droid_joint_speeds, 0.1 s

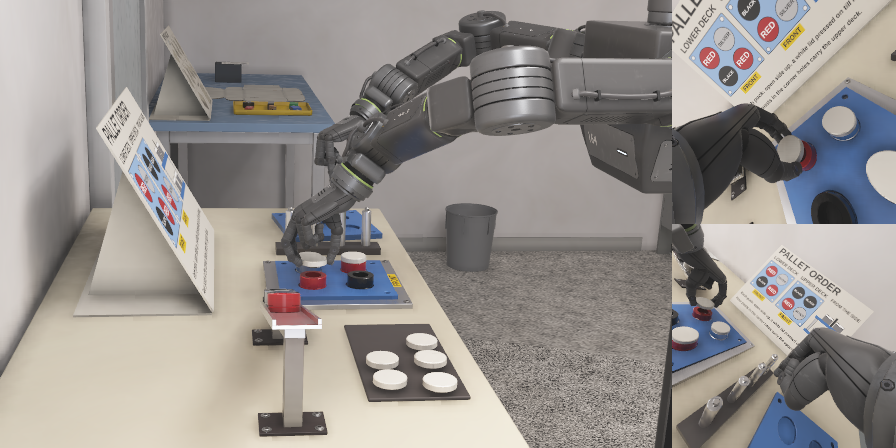R joints 105 71 -119 119 56 -29 52, 521 -225 125, 15 24 -96, 93 30 22, 0, tips 17 37 67, 14 41 105, 5 37 62, -8 34 56, -19 32 50. L joints 94 19 -113 93 53 -63 90, 577 23 57, -1 1 -100, -100 0 1, 34, tips 13 -15 104, 20 -62 106, 5 -62 105, -8 -35 48, -18 -35 43. Torso joints 724. Camera 706 1355 476, -12 -96 -26, -99 11 3

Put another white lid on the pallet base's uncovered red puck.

[0.00, 0.00, -0.01, -0.01, 0.01, 0.02, -0.01, 1.00, 0.000, 0.000, 0.000, 0.000, 0.000, 0.000, 0.000, 0.000, 0.000, 0.000, 0.000, 0.000, 0.000, 0.000, 0.000, -0.01, -0.02, 0.00, -0.03, 0.01, 0.01, -0.01, 0.76, 0.000, 0.000, 0.000, 0.000, 0.000, 0.000, 0.000, 0.000, 0.000, 0.000, 0.000, 0.000, 0.000, 0.000, 0.000, 0.001]
